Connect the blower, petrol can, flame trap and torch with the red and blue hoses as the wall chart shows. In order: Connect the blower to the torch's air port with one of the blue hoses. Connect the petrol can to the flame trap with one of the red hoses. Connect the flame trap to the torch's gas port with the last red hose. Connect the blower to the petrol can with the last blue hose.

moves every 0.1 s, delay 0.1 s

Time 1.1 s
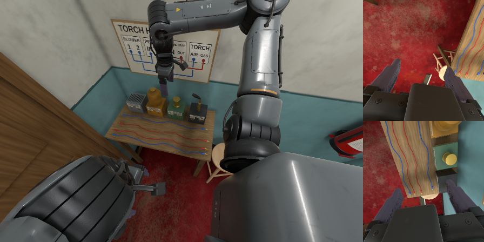C556 R485605372500600500524500597094e556524356 L466609256500600500524500597094e452513186 E423556

hold
R500498500 L500498500
R500493500e500493500 L500493500e500493500
R500487500e500486500 L500487500e500486500
R500481500e500481500 L500481500e500481500
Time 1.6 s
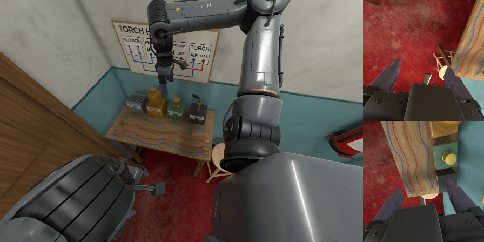C556 R485605372500600500524500597094e556524356 L466608256500600500524500597094e452513186 E423556

R500476500e500478499 L500476500e501478499
R500474500e500477499 L500475500e501477499
R500477500e500478499 L500477500e501478499
R500479500e500479500 L500479500e500480500
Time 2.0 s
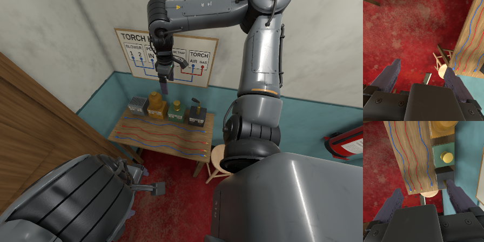C556 R485603372500600500524500597094e556524355 L466607256500600500524500597094e453512185 E423556

R500480500e500480500 L500480500e500480500
R500481500e500480500 L500480500e500480500
R500481500e500480500 L500481500e500480500
R500481500e500481501 L500481500e499481501
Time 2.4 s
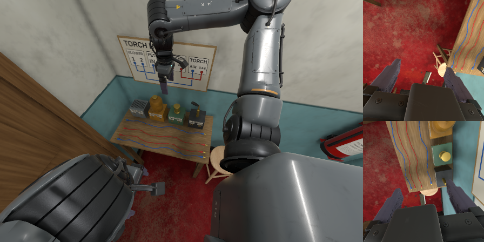C556 R485603372500600500524500597094e556523355 L466607256500600500524500597094e453512185 E423556

R500480500e500480501 L500480500e499480501
R500479500e500478500 L500479500e500479500
R500479500e500479500 L500479500e501479500
R500481500e500481500 L500481500e500481500
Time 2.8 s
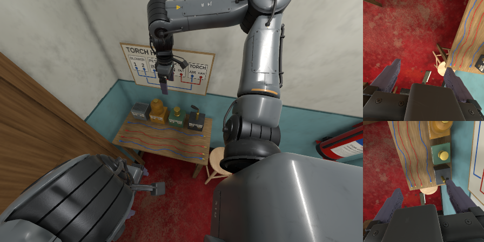C556 R485604372500600500524500597094e556524355 L466607256500600500524500597094e452512185 E423556

R500486500e500483502 L500486500e498483502
R500493500e500489502 L500493500e498489502
hold
hold
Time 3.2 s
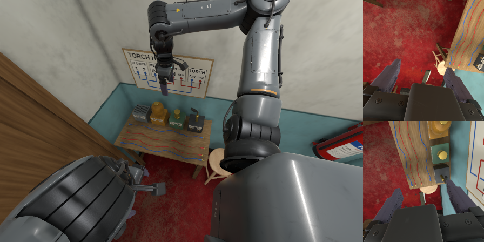C556 R485606372500600500524500597094e556525356 L466609256500600500524500597094e452513186 E423556

hold
hold
hold
R499503500500499500500 L497501492500498498500
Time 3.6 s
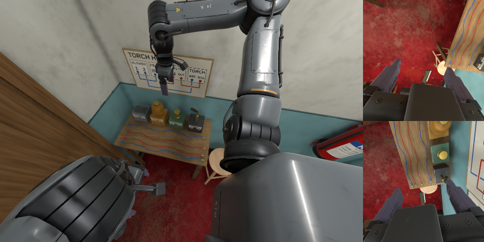C556 R485605372500600500524500597094e556524356 L466609256500600500524500597094e452513186 E423556

R497508500499498500500e496497499 L493503483500495495500
R496515498499497500500e494494497 L488505473499493491500
R495519498499497500500e492493497 L485507465499491489500
R494523498499496501500e490497499 L484508460499489487500
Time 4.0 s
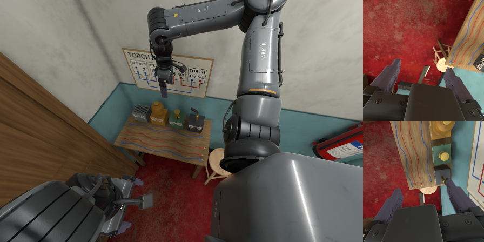C556 R483611372500600498520501598094e553523355 L461611245512599500514499599094e445517173 E423556

R494527497498495501500e491505504 L485510460499488486500
R494529496498494501500 L489513460499486484500
R494528497499494501500 L493516461500483481500
R495528496499495501500 L495518465501481479500
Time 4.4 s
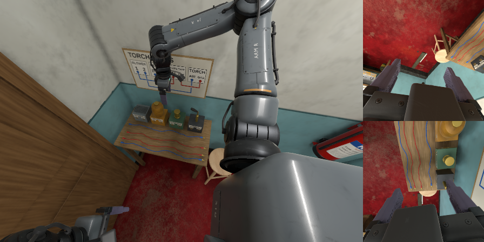C556 R481624370499600496512504599094e549526358 L455617227537593504491499600094e439529151 E423556

R496529496498495502500 L496519470501481478500
R497529495498495502500 L498519476501480477500
R498528495498496502500 L498520482501479477500
R498528495499496502500 L498521488500479477500
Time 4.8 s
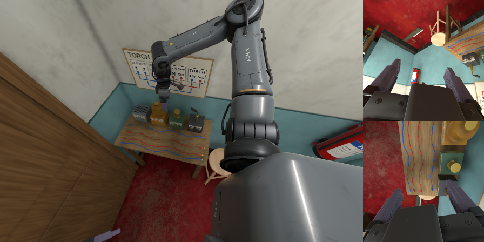C556 R479639368497600492504508600094e547534362 L454627215565572524458508590094e438546132 E423556

R499529494499495503500 L499521493500479477500
R499529493498495503500 L499520497501479477500
R500528493498496503500e498514505 L499521500501479477500
R501528493498497503500 L498522504501479476500
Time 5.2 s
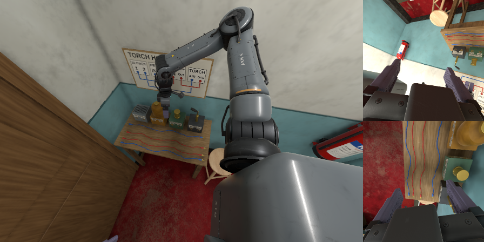C556 R479650365493599490497510599094e546541364 L453635214575550544439525575094e440564122 E423556

R502528492498497503500 L498523506501480476500
R502528492498497504500 L497523507500480476500
R501527491498497505500 L496523509500480476500
R502527490498497505500 L497524509501480475500
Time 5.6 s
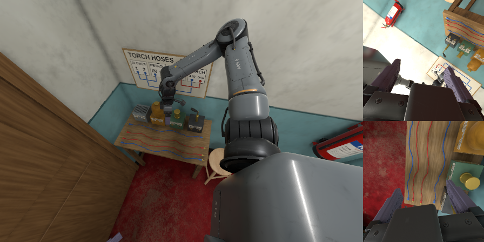C556 R479663362488598486492513599094e548550367 L452646217571522567433550555094e445584116 E423556

R503527490499497505500 L497524509501480475500
R503527489499498505500e507518503 L496524509500480475500
R503527487498499505500e506520502 L495524508500480475500
R502526487498499505500 L496524507500480475500
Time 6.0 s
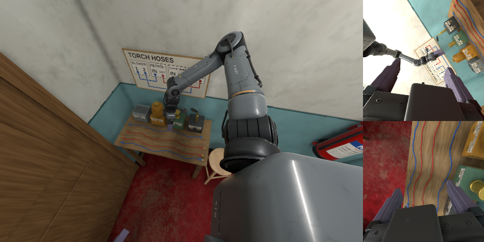C556 R480675357481597484487514598094e551559368 L450657221552497586444575536094e457603112 E423556

R503525486498499505500 L496523507500480475500
R503524486498500506500e520535499 L496522506501480475500
R503525485498500506500e525539495 L496521504502480475500
R503525483499500506500e518532495 L497521502502480474500
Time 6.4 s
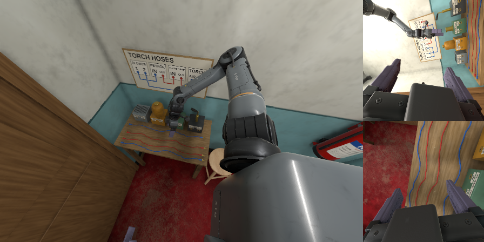C556 R482686350473594480485516598094e559574367 L449667223521483596469592523094e473619109 E423556

R502523482499500506500 L497520501502480474500
R503522482499501506500 L497518500502480475500
R504522481499501506500 L497518498502480475500
R504521480499501506500 L497517496503480475500
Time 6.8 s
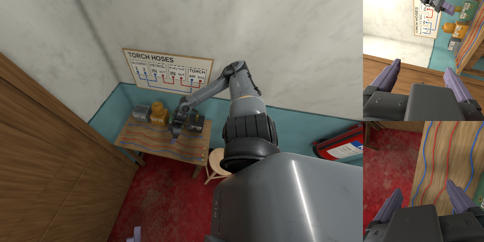C556 R483697341463591479484516597094e565585364 L448677222480481596505598520094e492629109 E423556

R505520480499502507500 L498517495503479475500
R506518479499503507500 L499517493503479475500
R507517478500503507500 L499517491504479476500
R506516478500503507500 L499516490504479476500
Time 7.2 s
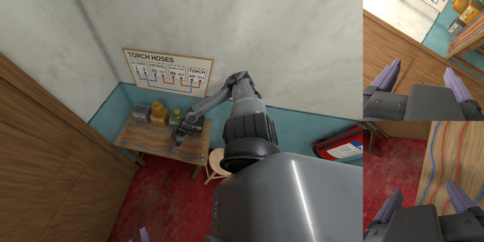C556 R485705332454587480487515598094e572594359 L448684218450490586530591529094e511634111 E423556

R508515477500504506500 L501516489505479476500e535504508
R509513476501505506500 L502516487505479476500
R509511476501506506500 L503516485505480476500
R511509476502507505500 L504517484505480476500
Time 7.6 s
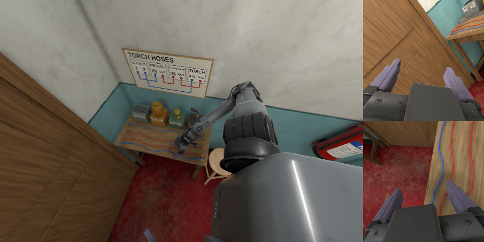C556 R489711322445582485493513599094e580603352 L449692212425509566550573547094e526635114 E423556

R511507476502507505500 L505516483505479476500
R511506476502508504500 L507515482505479476500
R512504475503509503500 L509516482505479476500
R512502474503510502500 L510515481506479477500
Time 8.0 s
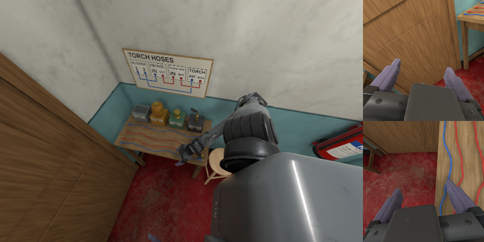C556 R494713309439579497506509599094e589610341 L452700203416538538553545572094e539634118 E423556

R512501475503511500500 L511514481506479477500
R511499476503512498500 L512514480505479477500
R510498475502514496500 L513513480505479477500
R509498476501515493500e510521462 L516512480506479477500
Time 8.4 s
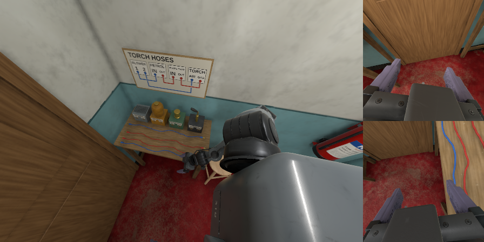C556 R499713300442581510523505597094e597618325 L457705195424562519541524588094e549633124 E423556

R507497479500516490500 L518511479506479477500
R504496484498516488500 L519509480505479478500
R504497487497514487500 L520507481505479478500
R502497491496511487500 L522506482505479478500
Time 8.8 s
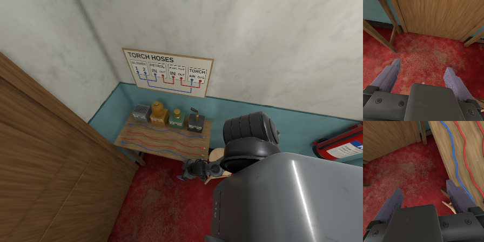C556 R501712291464591519548501588094e598627310 L467710184450586502511504599094e556632129 E423556

R501497493495510489500e494515476 L521504483504480479500
R500497496496507492500e496511480 L517503487503484483500
R501499497498505495500 L513502490502489488500
R501500500499502497500 L507501496501495494500
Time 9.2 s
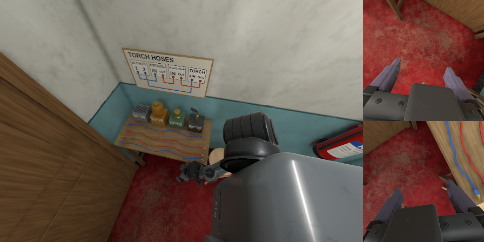C556 R502711289475595517556500583094e595632303 L474710179471596497490500600094e559633135 E423556

R500500501
R500500501500500500500
hold
hold
hold
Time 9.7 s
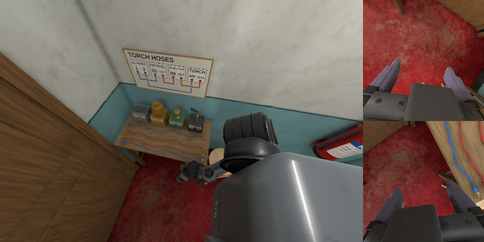C556 R502711290476596516556500583094e595632302 L474711179471596497490500600094e559633135 E423556

B501500498
B503501494
B507502488
B511503481
B514504474
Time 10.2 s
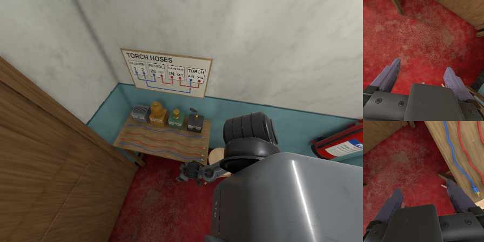C556 R502711290476596516556500583094e595632302 L474711179471596497490500600094e558633135 E423556

B518504467
B521505461
B524506456
B527506451
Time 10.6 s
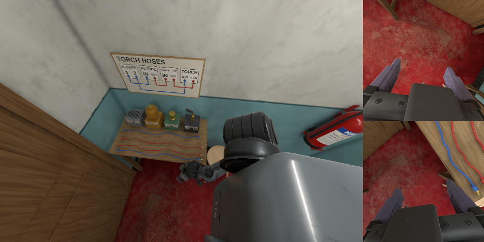C556 R502711290476596516556500583094e595632301 L474711179471596497490500600094e556633134 E423556

B530507445
B533507440
B536508436
B538508432
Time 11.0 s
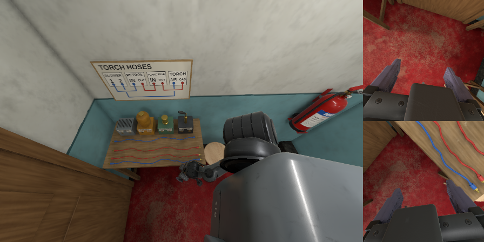C556 R502711289476596516556500583094e595632301 L474711179471596497490500600094e555633134 E423556

B539508429
B541508425
B542509423
B544509421
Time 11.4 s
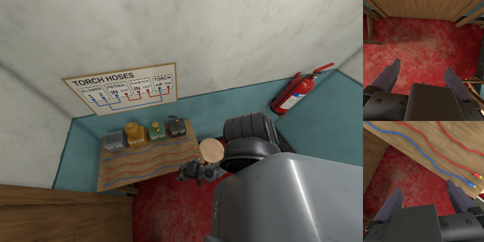C556 R502711290476596516556500583094e595632300 L474711179471596497490500600094e554633134 E423556

B545509419
B545509418
B545509418
L501500500 B545509418
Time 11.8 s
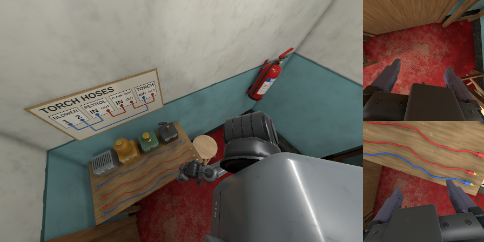C556 R502711289476596516556500583094e595632302 L474711179471596497490500600094e559633135 E423556

B545509419
B544508420
B543508422
B542509424
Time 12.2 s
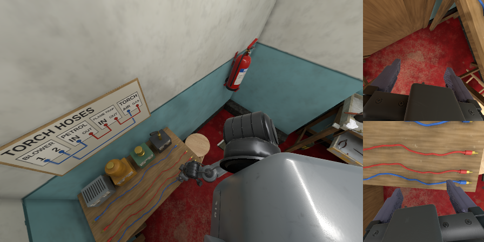C556 R502711289476596516556500583094e595632301 L474711179471596497490500600094e554633134 E423556

B540509427
B538508430
B537507433
B534507438
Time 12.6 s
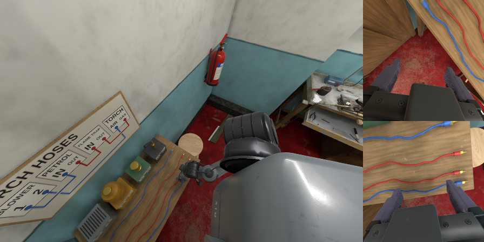C556 R502711290476596516556500583094e595632301 L474711179471596497490500600094e555633134 E423556

R500500500 B531507443
B529507448
B526506452
B522505459
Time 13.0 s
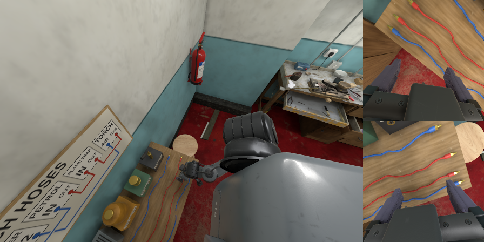C556 R502711289476596516556500583094e596632301 L474711179471596497490500600094e557633135 E423556

B519505465
B516504471
B513503477
B509503483
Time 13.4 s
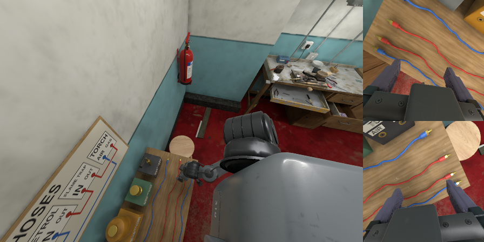C556 R502711289476596516556500583094e595632302 L474711179471596497490500600094e559633135 E423556

B505502490
hold
hold
hold
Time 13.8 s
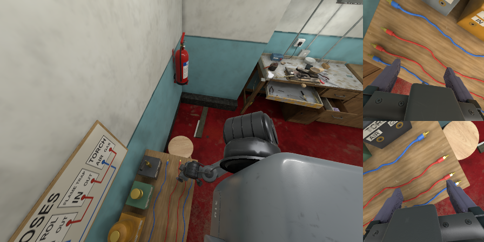C556 R502711290476596516556500583094e595632302 L474711179471596497490500600094e559633135 E423556

hold
hold
hold
E502500
E517503
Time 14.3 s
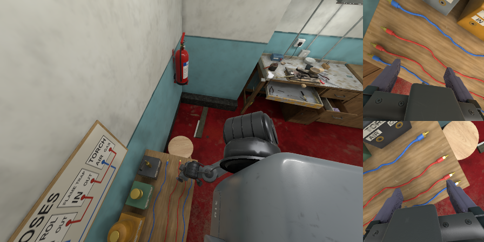C556 R502711290476596516556500583094e595632302 L474711179471596497490500600094e559633135 E423556

E542507
E574512
E604516
E628520
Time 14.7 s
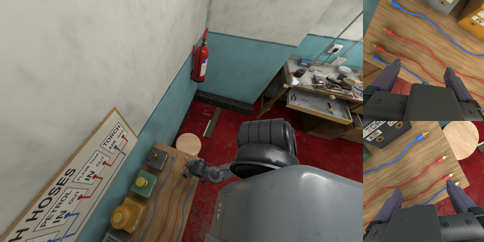C560 R521710286483596524581500559094e614631267 L458710192472596507524500597094e523632121 E443560

E644523
E650524
E646524
E632521
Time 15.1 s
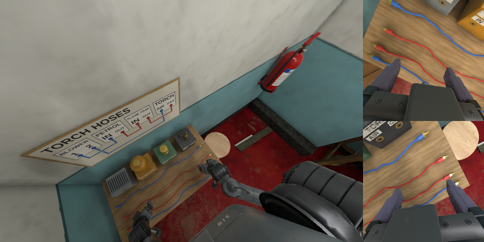C566 R550708264500596529600500498094e611629192 L442708227482596523578500562094e451630131 E480566

E609517
E579512
hold
hold
